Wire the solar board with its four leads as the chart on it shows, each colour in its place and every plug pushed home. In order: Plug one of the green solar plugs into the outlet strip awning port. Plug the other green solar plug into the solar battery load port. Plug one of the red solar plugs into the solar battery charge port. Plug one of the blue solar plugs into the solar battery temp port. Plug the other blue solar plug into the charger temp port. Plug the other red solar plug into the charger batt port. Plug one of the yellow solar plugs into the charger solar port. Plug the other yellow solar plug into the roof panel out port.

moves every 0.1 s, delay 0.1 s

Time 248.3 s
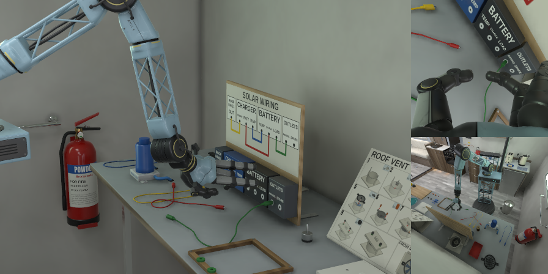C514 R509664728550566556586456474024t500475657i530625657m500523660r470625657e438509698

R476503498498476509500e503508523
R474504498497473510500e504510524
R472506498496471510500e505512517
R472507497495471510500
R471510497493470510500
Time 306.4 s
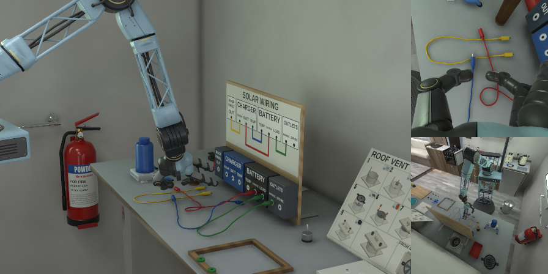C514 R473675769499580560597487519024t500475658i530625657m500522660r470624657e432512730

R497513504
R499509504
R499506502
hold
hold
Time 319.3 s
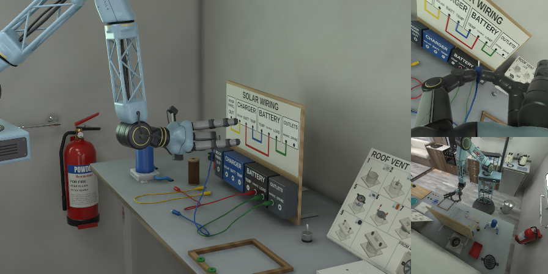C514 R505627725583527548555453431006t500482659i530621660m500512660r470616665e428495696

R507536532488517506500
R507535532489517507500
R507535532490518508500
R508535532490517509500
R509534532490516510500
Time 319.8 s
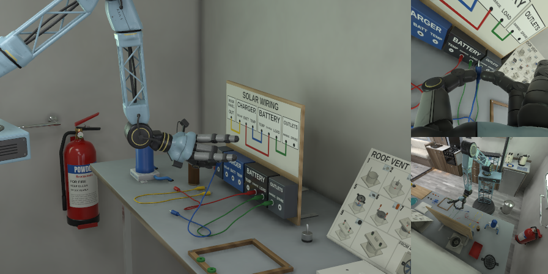C514 R510646740589542517540445427006t500482659i530621660m500512660r470616665e429504723

R510533532491515511500
R509531530492514512500
R509527527493512512500
R509525525494510512500
R510523524495509512500
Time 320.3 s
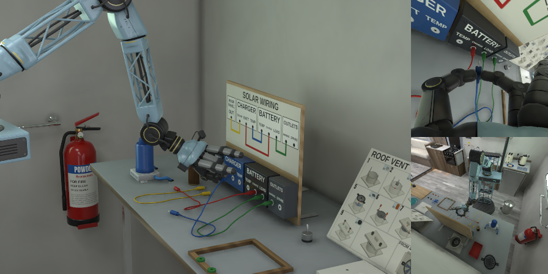C514 R515663753581558490534441427006t500483659i530621660m500512660r470616665e425513745

R511522522496508511500
R513520520496507509500e499522523
R512516515497505507500e504519512
R510511509498504505500
R506505504
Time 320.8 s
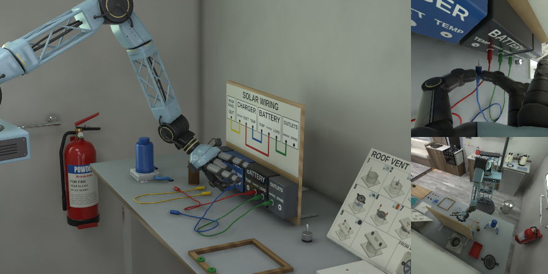C514 R520673762569569477534441427006t500482659i530621660m500512660r470616665e425523755

R503503502499501501500
R502501501
hold
hold
hold
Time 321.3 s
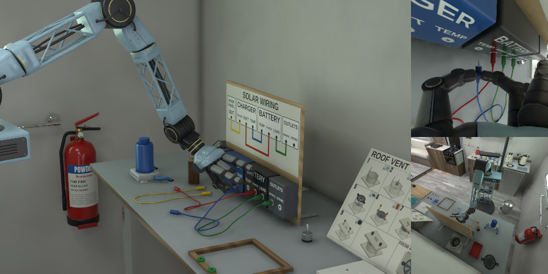C514 R522674763567570475534441427006t500482659i530621660m500512660r470616665e426524755

R502500501499501503500
R505501502498503505500
R509501503498503506500
R509502503498503506500
R509501503498502504500
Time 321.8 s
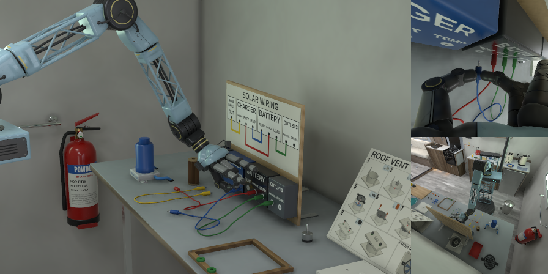C514 R525675764561574470535441427006t500482659i530621660m500512660r470616665e429526752

R508500504499501502500e504506499
R508499504
R507499504
R507500502
R506500503
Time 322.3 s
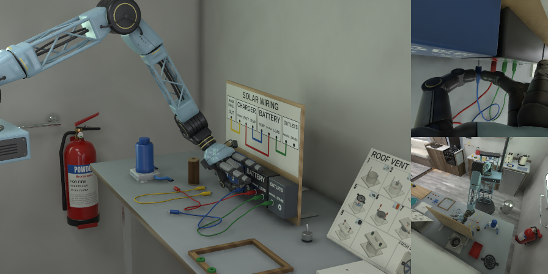C514 R528675765559574469536441427006t500482659i530621660m500512660r470616665e431529752

R506499503
R507499503
hold
R504500501
hold
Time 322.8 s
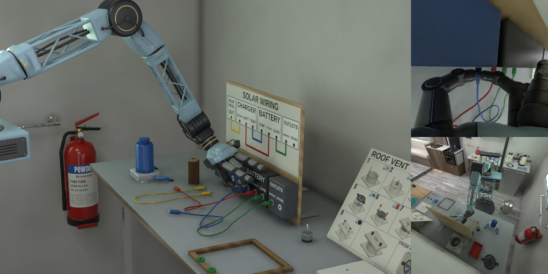C514 R530675767559574469536441427006t500482659i530621660m500512660r470616665e431530751

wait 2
Rt500508496i500503497m500488494r500503498
R501500499t500503499i500501499m500496498r500501499
Rt500499500i500500501m500501500r500501500
hold
Rt500498500r500499501
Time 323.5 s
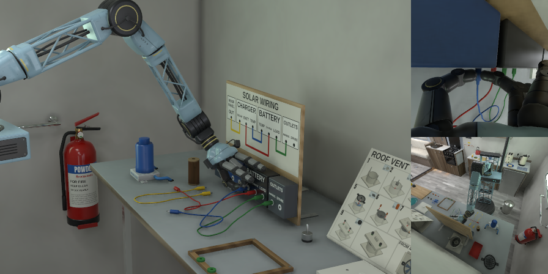C514 R530675767559574469536441427006t500482659i530622659m500512660r470617664e431530751

Rm500502500r500499501
Rt500496500m500504500
R499500500t500492500i500502498m500508500r500503497
Rt500491499i500503497m500509500r500506495
Rt500495499
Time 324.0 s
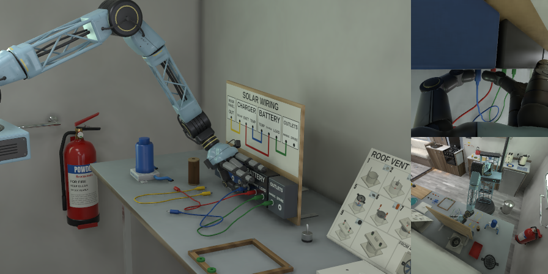C514 R530675766559574469536441427017t500477659i530621661m500517660r470616665e431530751

Rt500500499i500505496r500505496
Rr500505496
R500500499500500499500r500505495
R498500498501498497500
R495501497501496494500r500504496
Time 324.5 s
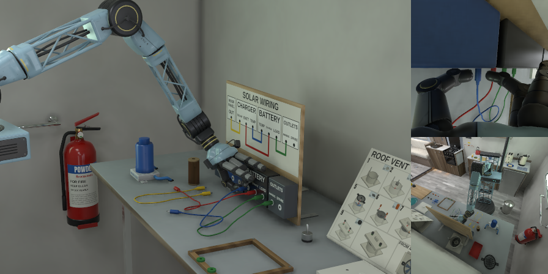C514 R530675766560574469535441427024t500475657i530625657m500522660r470621660e431530752

R492501497502494492500
R492502496502493491500
R492502495503493490500e486500518
R493503494503493490500e493503511
R493503495503492490500
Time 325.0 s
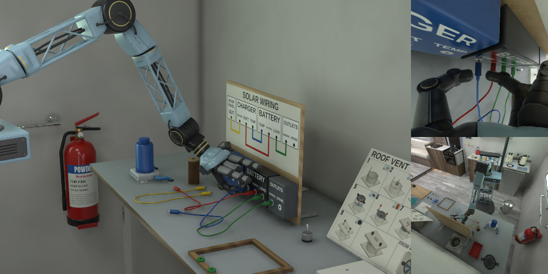C514 R527676764573565479534439429024t500475657i530625657m500522660r470621661e424529761

R494503496503492489500r500505496
R494504496503492488500
R495504497503491488500
R497502498502494492500r500501499
R499500499501497496500
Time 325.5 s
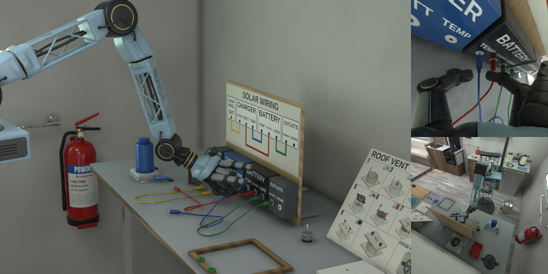C514 R524677763586551494533436430024t500475657i530625657m500523660r470625657e428532757

hold
hold
hold
R500500499
R500500499
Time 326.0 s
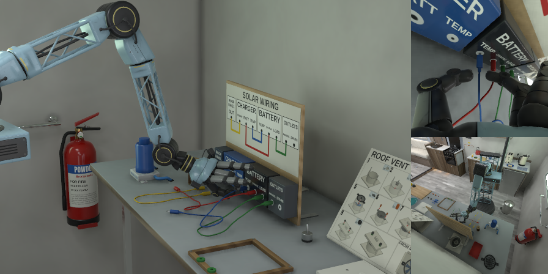C514 R524677763587549495533436431024t500475657i530625657m500523660r470625657e429533757

hold
R500500499
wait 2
Rm500499500
R501500500t500504501m500495500
hold
Rt500505500m500495500
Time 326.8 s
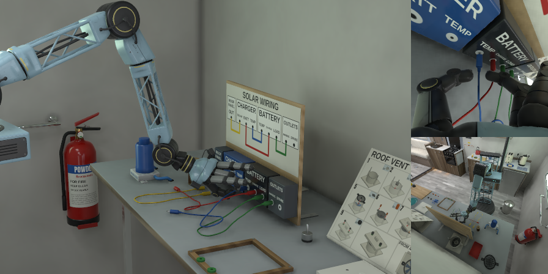C514 R524677762587549495533436431021t500477658i530625657m500520660r470625657e429533757

Rt500504500m500495500
Rt500504500m500495500
R501499500m500495500
R501499501t500504500m500495500
R503499502t500504500m500495500
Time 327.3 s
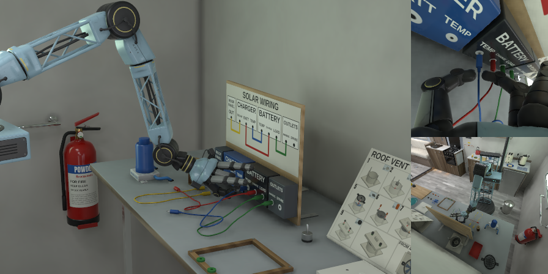C514 R525677762587549495533436431008t500482658i530625657m500513660r470625657e429533757

R504500502t500505499m500495499
R506500502t500505499m500495499
R507499503t500502498i500499501m500496498
R508499504t500505496i500495504m500490494r500496504
R510499504t500509494i500493506m500483490r500493506
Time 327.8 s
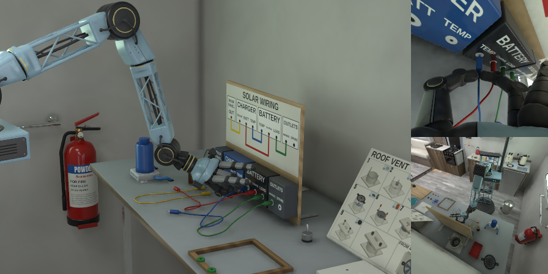C514 R526677763587550495533436431001t500485657i530625657m500510660r470625657e429533757

R511499504t500511494i500493506m500482489r500493506
R511498504i500492506r500492506
R508499503i500492506r500492506
Rt500510496i500492506r500492506
Ri500492505r500492505
